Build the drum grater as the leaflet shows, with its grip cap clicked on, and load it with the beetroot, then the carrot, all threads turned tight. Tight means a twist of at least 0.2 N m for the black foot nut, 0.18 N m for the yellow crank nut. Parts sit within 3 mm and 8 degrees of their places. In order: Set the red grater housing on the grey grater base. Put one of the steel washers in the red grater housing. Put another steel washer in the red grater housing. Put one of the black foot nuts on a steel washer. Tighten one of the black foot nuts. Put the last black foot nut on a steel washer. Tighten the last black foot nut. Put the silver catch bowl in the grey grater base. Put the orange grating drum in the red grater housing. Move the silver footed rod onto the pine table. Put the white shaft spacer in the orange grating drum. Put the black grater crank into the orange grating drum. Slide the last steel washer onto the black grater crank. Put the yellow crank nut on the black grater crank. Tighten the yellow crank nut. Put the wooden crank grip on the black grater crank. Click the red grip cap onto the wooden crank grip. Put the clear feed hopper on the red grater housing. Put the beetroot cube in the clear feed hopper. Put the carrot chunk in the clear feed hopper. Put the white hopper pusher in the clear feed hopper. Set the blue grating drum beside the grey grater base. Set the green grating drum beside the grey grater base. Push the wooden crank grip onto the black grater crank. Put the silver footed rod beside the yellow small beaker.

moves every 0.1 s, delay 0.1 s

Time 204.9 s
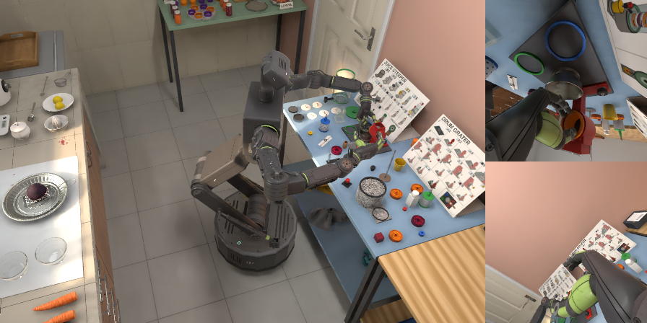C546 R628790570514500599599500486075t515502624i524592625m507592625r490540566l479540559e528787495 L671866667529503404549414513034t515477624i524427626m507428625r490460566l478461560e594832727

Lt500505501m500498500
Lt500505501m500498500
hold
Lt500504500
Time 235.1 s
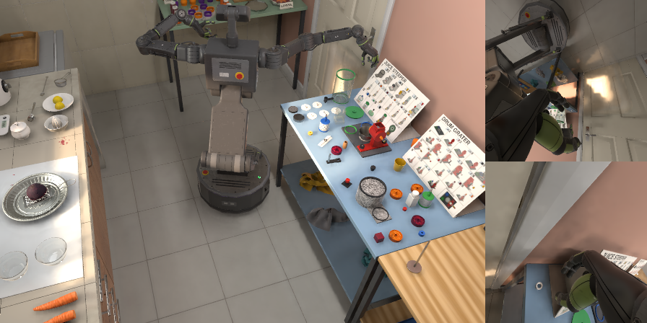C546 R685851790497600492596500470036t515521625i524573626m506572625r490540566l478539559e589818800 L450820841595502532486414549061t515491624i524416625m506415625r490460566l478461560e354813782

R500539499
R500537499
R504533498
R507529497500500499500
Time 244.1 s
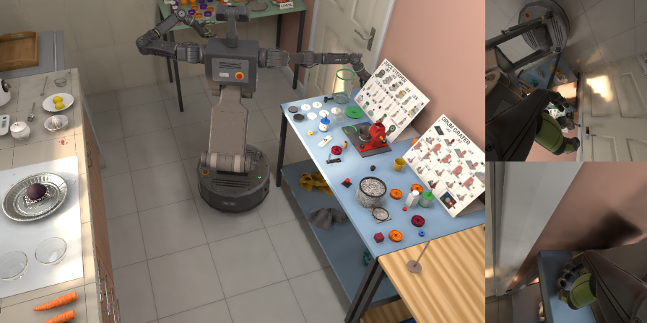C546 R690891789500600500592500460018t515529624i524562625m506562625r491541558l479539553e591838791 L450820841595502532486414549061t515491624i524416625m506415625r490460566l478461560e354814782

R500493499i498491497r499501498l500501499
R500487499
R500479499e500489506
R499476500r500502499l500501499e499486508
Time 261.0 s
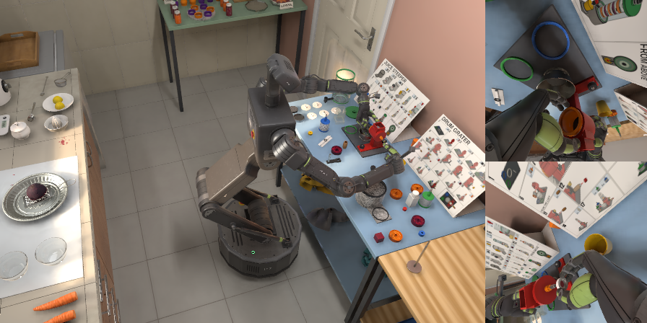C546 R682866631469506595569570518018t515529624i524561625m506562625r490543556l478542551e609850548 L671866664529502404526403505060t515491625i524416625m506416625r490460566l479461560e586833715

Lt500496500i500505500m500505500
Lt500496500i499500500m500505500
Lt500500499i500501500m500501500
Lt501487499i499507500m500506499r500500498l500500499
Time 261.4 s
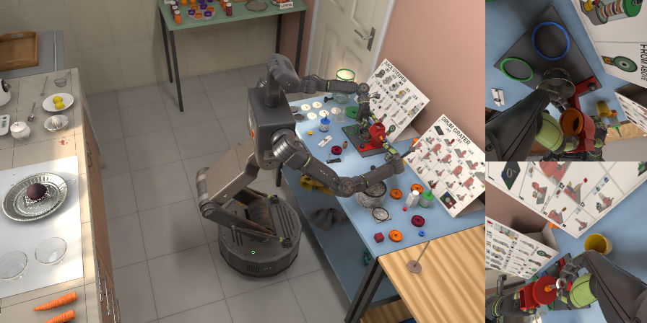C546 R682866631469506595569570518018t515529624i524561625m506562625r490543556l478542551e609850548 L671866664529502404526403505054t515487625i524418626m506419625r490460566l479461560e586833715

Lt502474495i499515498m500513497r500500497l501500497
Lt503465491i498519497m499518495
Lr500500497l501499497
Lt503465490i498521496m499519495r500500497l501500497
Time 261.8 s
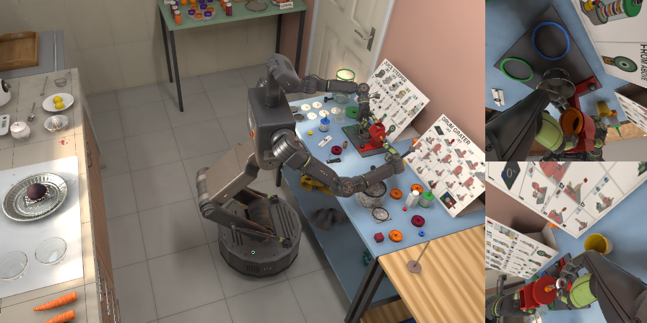C546 R682866631469506595569570518018t515529624i524561625m506562625r490543556l478542551e609850548 L671866664529502404525403505050t515484624i524419626m506420625r490460563l479461557e586832715

Lm500519495r500500497l500500498
Lr500500497l500500498
Lr500500497l500500498
hold
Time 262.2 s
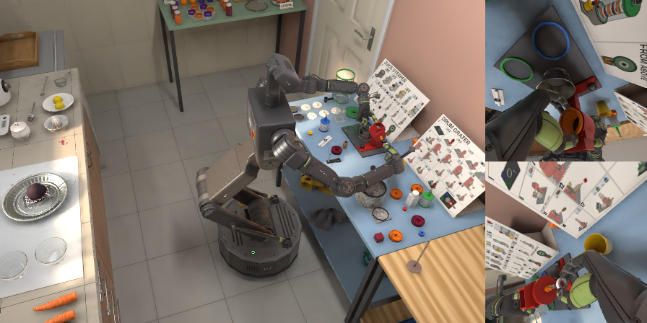C546 R682866631469506595569570518018t515529624i524561625m506562625r490543556l478542551e609850548 L671866664529502404526403505049t515485624i524420625m506421625r491460559l479461553e586832715

Lm500518495r500499498l500499498
hold
L499499499
Lr499499499l500499499
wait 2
R498496506501500500500 Lr500498499
R497494512502499501500
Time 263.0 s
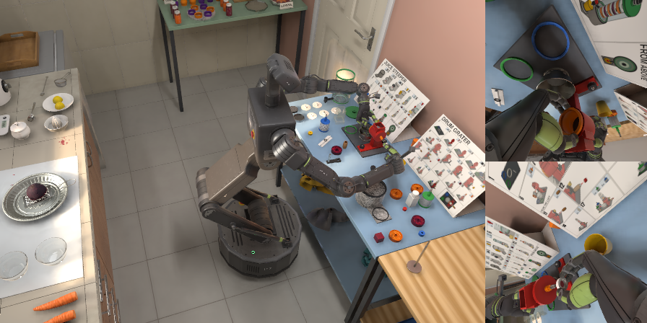C546 R682866631469506595569570518018t515529624i524561625m506562625r490543556l478542551e609850548 L671866664529502404526403505049t515485624i524420625m506421625r490458556l478459551e586832715

R495495518
R494497520
R493498518
R495499514
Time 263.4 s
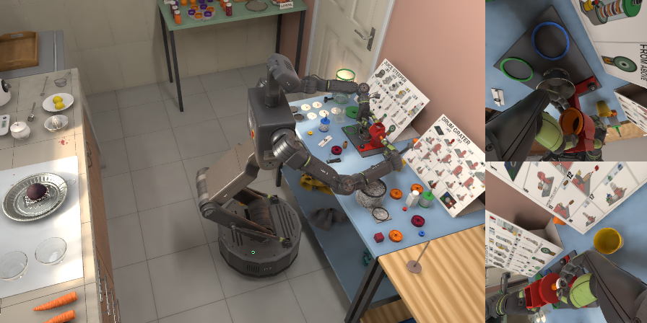C546 R680865639468504595568570520018t515529624i524561625m506562625r490543556l478542551e609851552 L671866664529502404526403505049t515485624i524420625m506421625r490457556l478459551e586832715

R496499511
R496498509
R497498505
hold
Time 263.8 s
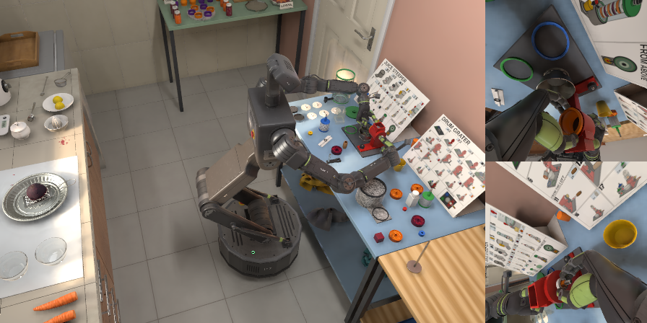C546 R678865644468504595569570520018t515529624i524561625m506562625r490543556l478542551e610851553 L671866664529502404526403505049t515485624i524420625m506421625r490457556l478459551e586833715

hold
Rt501509498i499495499m500497499
Rt500499500i500499500m500499500
Rt500498500i500502500m500502500
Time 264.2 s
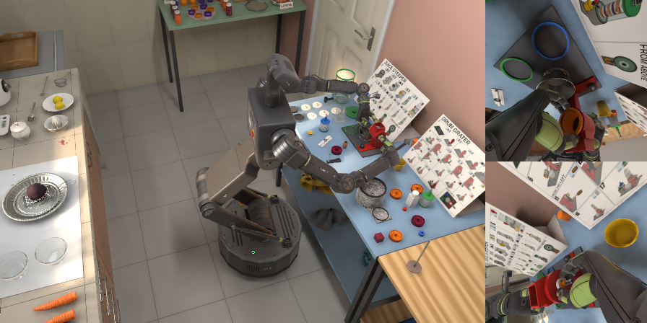C546 R678865644468504595568570520019t515528624i524562626m507563626r490543556l478542551e610851553 L671866664529502404526403505049t515485624i524420625m506421625r490457556l478459551e586833715

Rt500496500i500504500m500504500
Rt500491500i500511500m500511500r500499502l500499501
Rt500490500i500511500m500511500r500496504l501498505
Rt500490500i500507500m500506500r500499505l500499503
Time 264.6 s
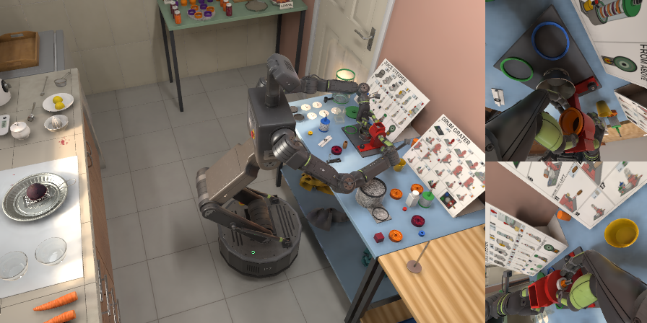C546 R678865644468504595568570520035t515522624i524572626m507572626r490541558l478541553e610851553 L671866664529502404526403505049t515485624i524420625m506421625r490457556l478459551e586832715

Rt501493500i500502500r500499503l501499505
Rt501495500r500501504l501499504
hold
R499499500t500503501r500501503l500499502
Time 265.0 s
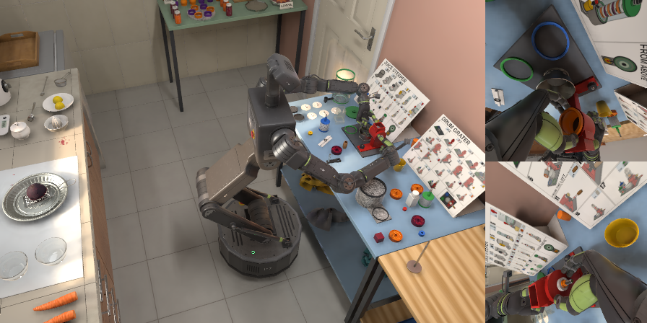C546 R678865644468504595568570520043t515515624i524574626m507574626r490541563l479540558e610851553 L671866664529502404526403505049t515485624i524420625m506421625r490457556l478459551e586832715

Rt500505501i500499500r500500502
Rt500505500l500500501
Rr500499501
R500498490t500504499r500499501
R503495472499500500500t500505499
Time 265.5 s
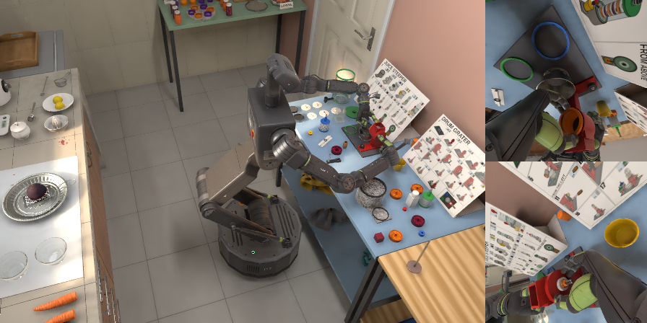C546 R678865644468504595568570520040t515518625i524573626m507574626r490541565l478539559e609851553 L671866664529502404525403505049t515485624i524420625m506421625r490457556l478459551e586833715

R503492458495502500500t499502500
R500492455489505501500t499500500 L499498499501500500500
R495494462485507502500
R490495471483508502500t500499500 Lt502465490l500499500
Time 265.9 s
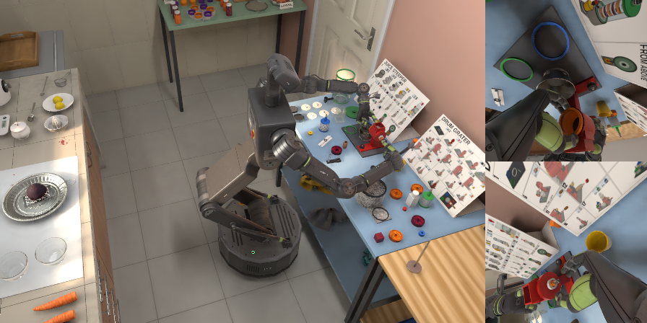C546 R680863627473514595568572508037t515521624i524573626m507574626r490540566l478539560e608847538 L671866664529503404526403505049t515485624i524420625m506421625r490457556l478459551e586832715

R485496481483508502500e497488478 L499499499
R480496490483507503500
R475496499483507503500
R471496505483508503500
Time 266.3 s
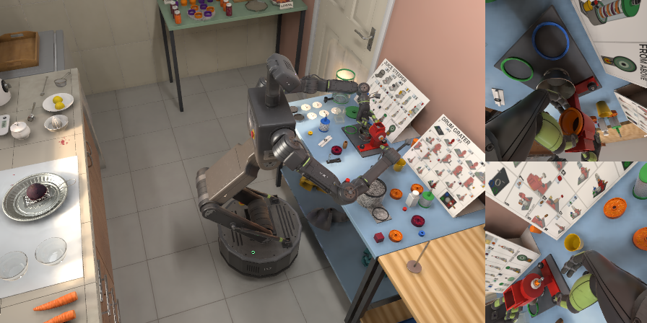C546 R673862620483538591565573482038t515520624i524573626m507574626r490540566l478539560e607841530 L671866664529503404526403505049t514485624i524420625m506421625r490457556l478458551e586832715

R469497509483508503500
R469497510483507503500
R468496511483507503500
R468496511483508503500
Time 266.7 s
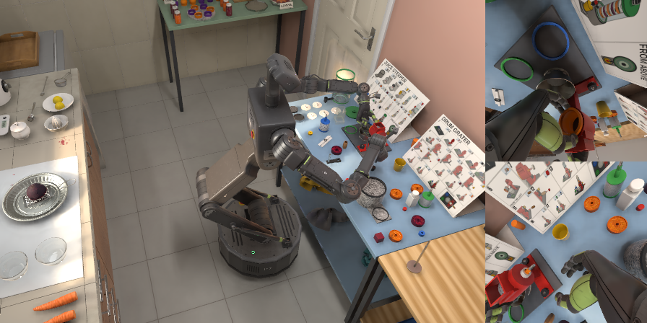C546 R661862623491560580559568456038t515520624i524573626m507574626r490540566l478539560e611836533 L671866664529503404526403505049t514485624i524420625m506421625r490457556l478458551e587832715

R468497511483508503500
R469498510482508503500
R469497511482507503500
R469497512483507503500e516478534
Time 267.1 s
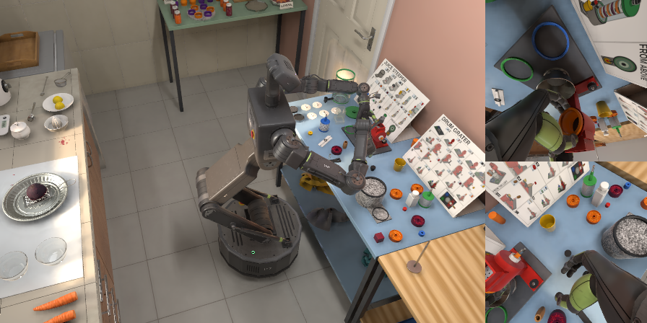C546 R647862626498578562550555433038t515520624i524573626m507574626r490540566l478539560e617832545 L671866664529503404526403505049t514485624i524420625m506421625r490457556l478458551e587832715

R469499511483507503500e515471533
R471501509483508502500e512471535
R474506508483508503500e509473537
R477511507483508503500e506475538
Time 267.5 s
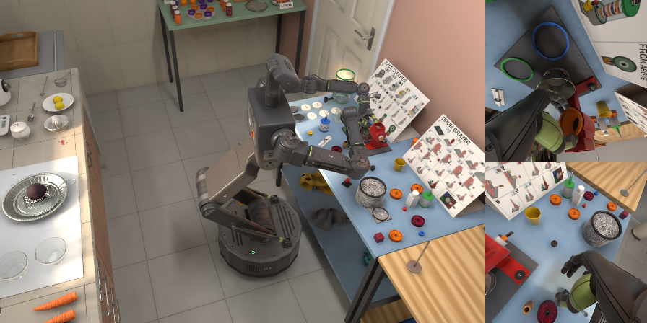C546 R635863630502591540540536416038t515520624i524573626m507574626r490540566l478539560e622820560 L671866664529503404526403505049t514485624i524420625m506421625r490457556l478458551e587832715

R480516505483508503500e503480537
R484521503483508503500e500485537
R486525502483508503500e497490538
R487526502483507503500e494495541
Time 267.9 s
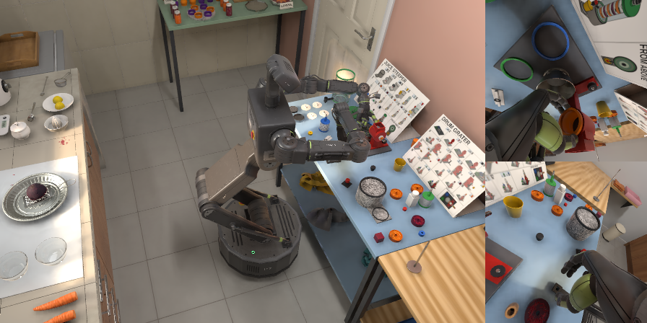C546 R627872631502599515528514405038t515520624i524573626m507574626r490540566l478539560e622813576 L671866664529503404526403505049t514485624i524420625m506421625r490457556l478458551e586833715

R491521501487506502500e494497532
R495510500494503501500
Lt504464490
hold
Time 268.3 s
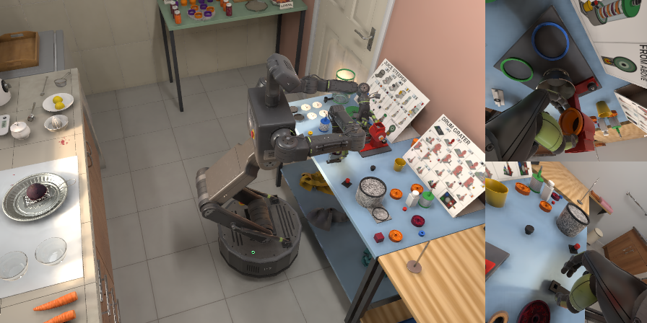C546 R624879631500600500521500402038t515520624i524573626m507574626r490540566l478539560e620812584 L671866664529503404526403505049t514485624i524420625m506421625r490457556l478458551e586833715

hold
hold
R499500499
R500501498
hold
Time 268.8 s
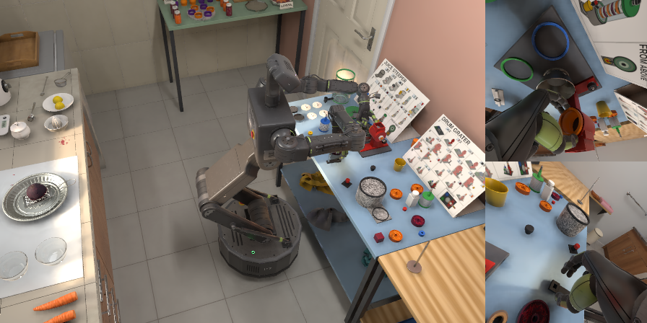C546 R624879631500600500521500402038t515520624i524573626m507574626r490540566l478539560e620812584 L671866664529503404526403505049t514485624i524420625m506421625r490457556l478458551e586832715

hold
hold
R498509498t500502500i500498500m500498500e499500504
R497519497500499500500t501508499i499495499m500495499r500500499l501500499e499499504
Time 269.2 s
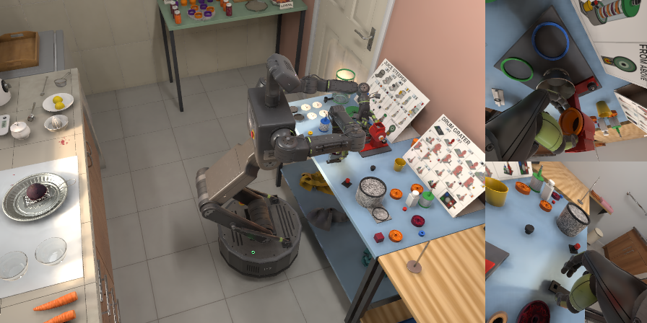C546 R624881631500600500521500402037t515521624i524572626m507573626r490540566l478539560e620812584 L671866664529503404526403505049t514485624i524420625m506421625r490457556l478458551e587832715

R498523497t500503500i500498500m500498500r500500501l501500500
R498521498t501508498i500495499m500495498r500500499l500500499
R499514499t500498500i500501500m500501500r500500501l500500501e499513499
R499509498m500501500
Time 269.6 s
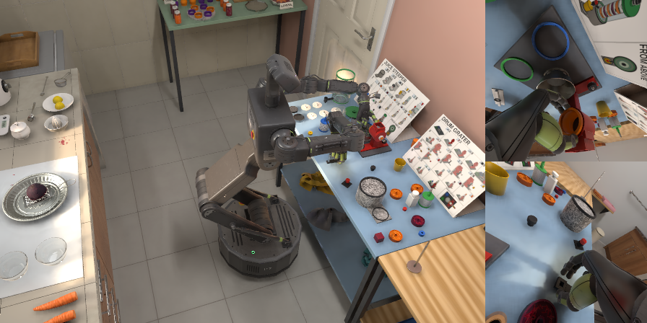C546 R624890630500600500522500403026t516527623i524568625m507569624r490540565l479539559e620816585 L671866664529503404526403505049t514485624i524420625m506421625r490457556l478458551e586833715

R500504498t499496501 Lt505464490
Rt500497501m500501501
R499503499t500496501i501504501
hold
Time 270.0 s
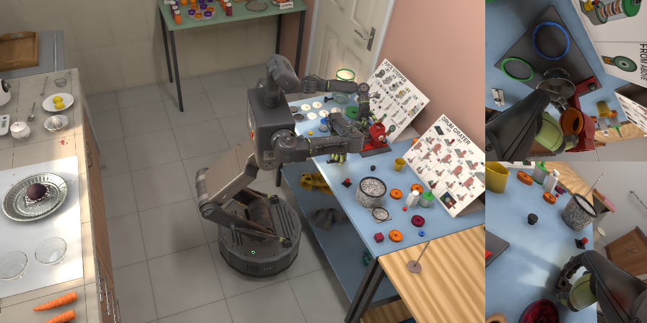C546 R624890630500600500522500403027t515526623i523568625m506569625r490540566l479539560e620817585 L671866664529503404526403505049t516485624i524420625m506421625r490457556l478458551e587833715

Rt500501501i501498501m500496501
R499501499t500502501
R500500500i500496500m500495500
Rt500504500i500494500m500494500
Rt500505500m500495500
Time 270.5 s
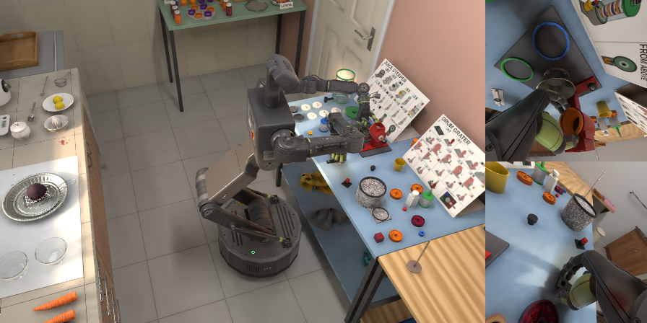C546 R624890630500600500522500403023t515527624i524565625m506565625r490540566l479539560e620816585 L671866664529503404526403505049t516485624i524420625m506421625r490457556l478458551e587833715

Rt501500500i499500500m500499500
Rt501511497i499496498m500496498r500500499l500500499
Rt502522493i498491497m499491496r500500497l500500497
Rt503529489i498487495m499487494l501500497
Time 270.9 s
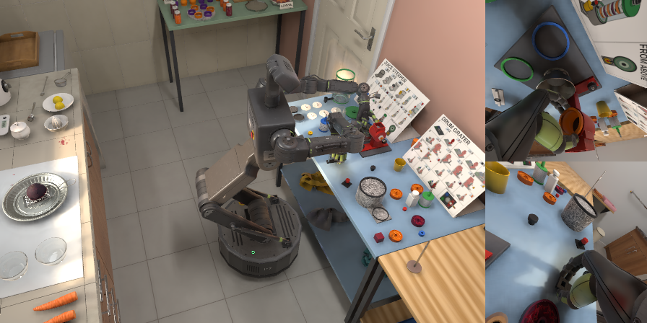C546 R624890630500600500522500403020t515528624i523563625m507563625r490540566l479539559e620816585 L671866664529503404526403505049t516485624i524420625m506421625r490457556l478458551e587833715

R499497498r500500497
R500484498502499500500i499486496m499486494r500500497l501501497e502483497
R502469499505498499500e503462494 Le501501498
R506462498510496499500r500500497l500500498e503454485 Lt502464490
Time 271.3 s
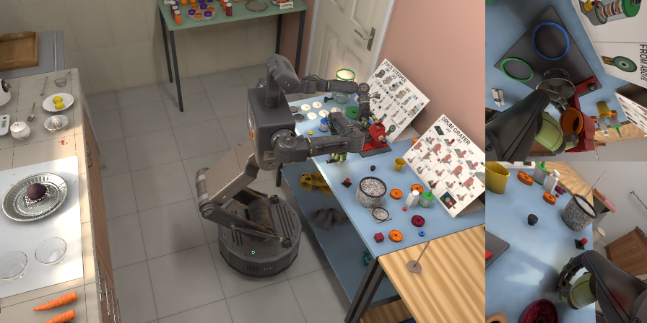C546 R624886630500600502523502403018t515530624i524563625m506563625r490540562l479540556e620809584 L671866664529503404526403505049t516485624i524420625m506421625r490457556l478458551e586833715

R509464497514494498500r500500497l500500498
R511469496517493498500
R512473495517492498500i497486495m500486494r500501497l500501498
R516477494517492498500
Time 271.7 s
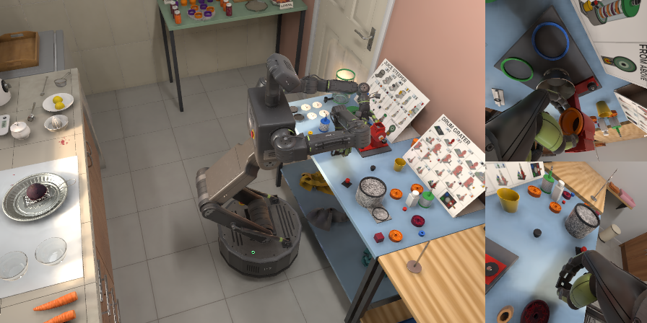C546 R629872630501597523532522408018t515530624i524563626m506563625r491540559l479540553e622797569 L671866664529503404526403505049t514485624i524420625m506421625r490457556l478458551e587833715

R519482493517492498500
R523488492517493498500r499501499l500501499e498510455
R525493490517493498500e496515456
R528498489517493497500e493513458
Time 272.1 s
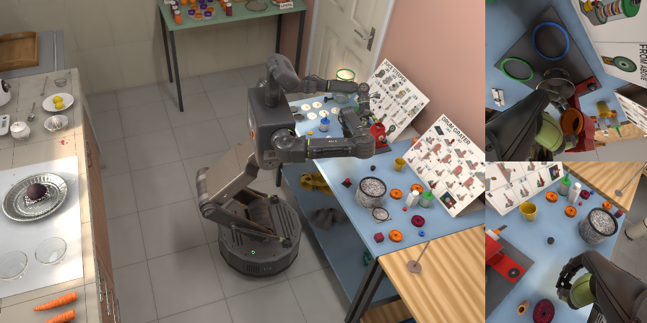C546 R638865629500588547543542420018t515530624i523563625m506563625r490541557l478541552e621799550 L671866664529503404526403505049t515485624i524420625m506421625r490457556l478458551e586832714

R529500489518492497500r500502499
R530501489517492498500
R531501489517493498500
R531501489517493498500
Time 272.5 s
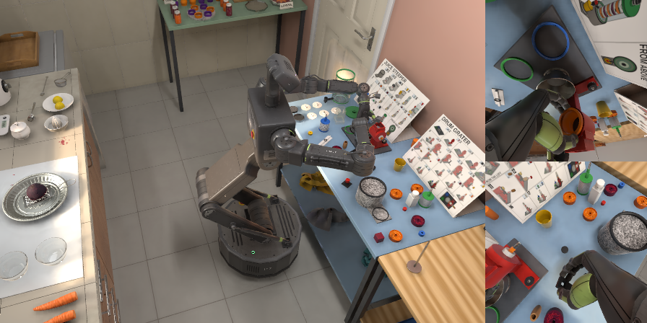C546 R651865625495574567553559439018t515530624i523563625m506563625r490543556l478542551e617805534 L671866664529503404526403505049t514485624i524420625m506421625r490457556l478458551e586833715

R530501489518493497500
R530501490518493497500
R530502490517493497500
R531501490517492497500
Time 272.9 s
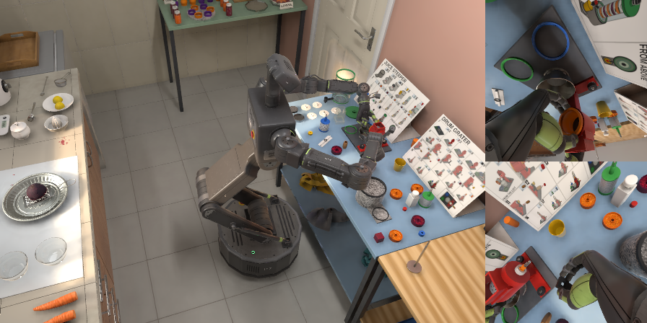C546 R664865622489554584560571463018t515530624i523563625m506563625r490543556l478542551e613814526 L671866664529503404526403505049t514485624i524420625m506421625r490457556l478458551e586833715

R530501491517492498500
R527502496517493497500
R523502503517493497500
R517502511517493497500
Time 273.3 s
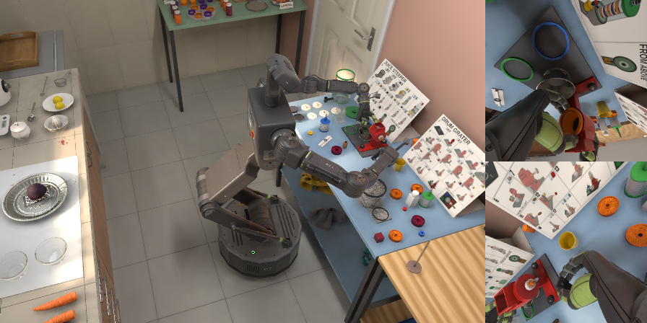C546 R677865620480532593565575488018t515530624i523563625m506563625r490543556l478542551e612825528 L671866664529503404526403505049t514485624i524420625m506421625r490457556l478458551e586833715

R512501519517492497500
R508502526517492497500
R505501529516493497500
R502501519510496498500
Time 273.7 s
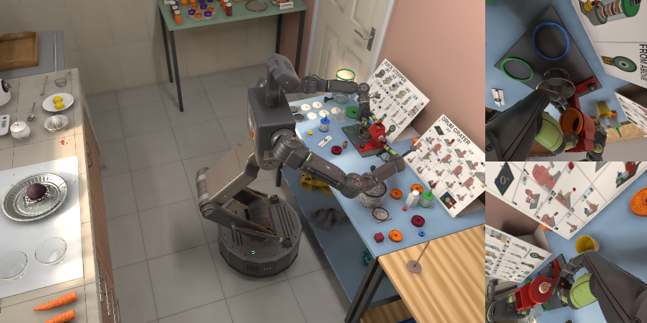C546 R682865629470508595567572515018t515530624i523563625m506563625r490543556l478542551e614837540 L671866664529503404526403505049t514485624i524420625m506421625r490457556l478458551e586833715

hold
R499498499
hold
hold
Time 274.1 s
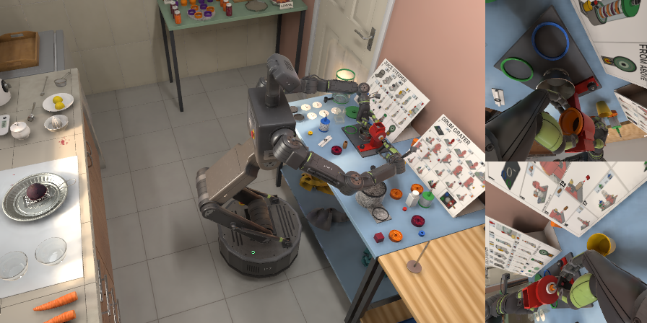C546 R682865632468503595568571521018t515530624i523563625m506563625r490543556l478542551e614838542 L671866664529503404526403505049t514485624i524420625m506421625r490457556l478458551e586833715

hold
R498498500
hold
hold
R499498500
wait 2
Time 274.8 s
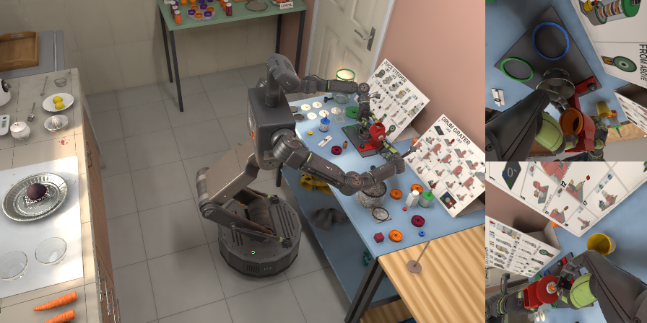C546 R682865632468503595568571521018t515530624i523563625m506563625r490543556l478542551e614838542 L671866664529503404526403505049t514485624i524420625m506421625r490457556l478458551e586833715

R496499507501505501500
R493499514502509503500
R491499516
R493499514501502501500
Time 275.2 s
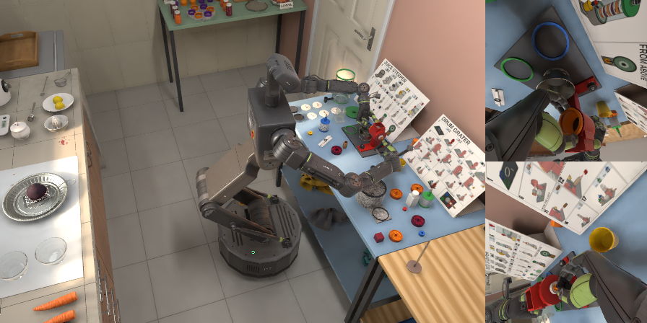C546 R680865637475501597567572516018t515530624i523563625m506563625r490543556l478542551e613839540 L671866664529503404526403505049t514485624i524420625m506421625r490457556l478458551e586833715

R496499511
R497499507
hold
hold
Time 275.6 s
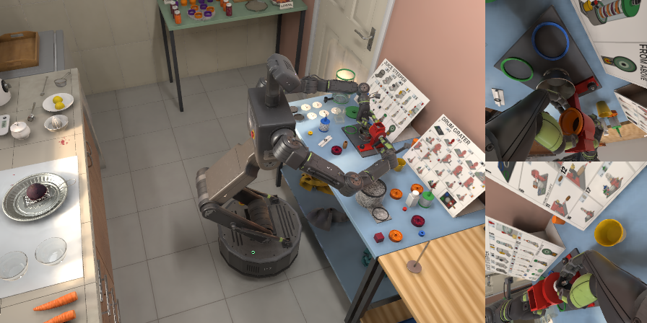C546 R679865641476500597567572517018t515530624i523563625m506563625r490543556l478542551e613839542 L671866664529503404526403505049t514485624i524420625m506421625r490457556l478458551e586833715

hold
Lt504464490
R499499500t502526491
R499499501
R498499502
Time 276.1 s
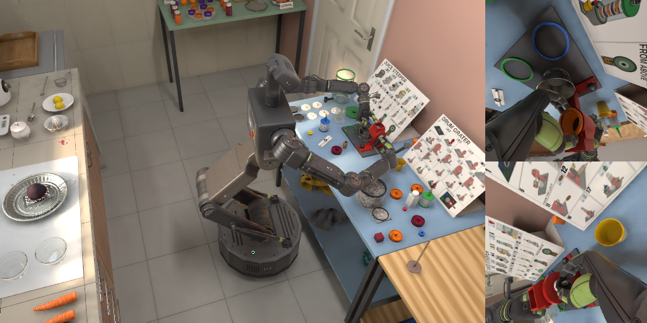C546 R679865641476500597567572517018t514530624i523563625m506563625r490543556l478542551e613839542 L671866664529503404526403505049t515485624i524420625m506421625r490457556l478458551e586833715

R498498503
R498498503
hold
R498499501
